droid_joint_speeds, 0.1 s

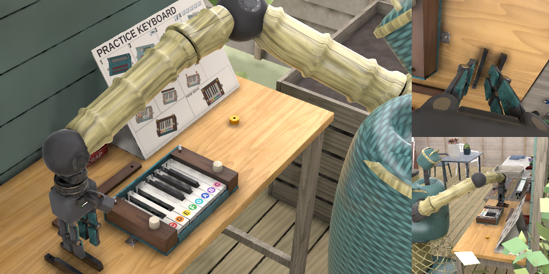R joints 119 -15 73 79 -57 -74 86, 577 411 60, 0 0 -100, 1 100 0, 30. Torso joints 429. Camera -189 1018 1049, 47 -64 -61, -80 -59 0

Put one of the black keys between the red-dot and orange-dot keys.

[-0.03, -0.02, -0.06, 0.02, -0.02, 0.07, 0.01, 0.73, 0.000]
